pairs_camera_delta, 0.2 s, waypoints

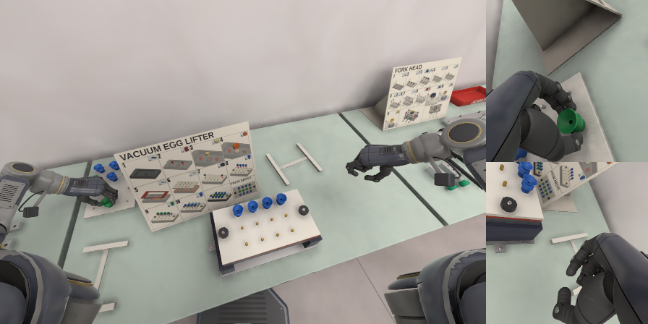R 361 47 571, 0 60 80, -91 -34 25, 7, tips 17 30 107, 18 63 108, 7 43 74, -10 40 66, -21 39 59. L -511 149 688, 0 61 79, -94 28 -22, 27, tips 15 -25 124, 24 -68 126, 7 -67 126, -10 -40 66, -22 -39 60. Base. Head 0 52. Camera 673, 0 -61 -79

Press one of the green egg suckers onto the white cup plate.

R: position x=+0 y=+0 z=+0 thumb thumb_x=+0 thumb_y=+0 thumb_z=+0 index index_x=+0 index_y=+0 index_z=+0 middle middle_x=+0 middle_y=+0 middle_z=+0 ring ring_x=+0 ring_y=+0 ring_z=+0 little little_x=+0 little_y=+0 little_z=+0 | L: position x=+0 y=+0 z=+0 rotation rx=+0.0 ry=-0.1 rz=+0.1 grip=-19 thumb thumb_x=+0 thumb_y=-4 thumb_z=+0 index index_x=+0 index_y=+5 index_z=+0 middle middle_x=-1 middle_y=+3 middle_z=+0 ring ring_x=+0 ring_y=+0 ring_z=+0 little little_x=+0 little_y=+0 little_z=+0 | base forward=+0 left=+0 turn_left=+0.0 | head pan=+0.0 tilt=-0.1
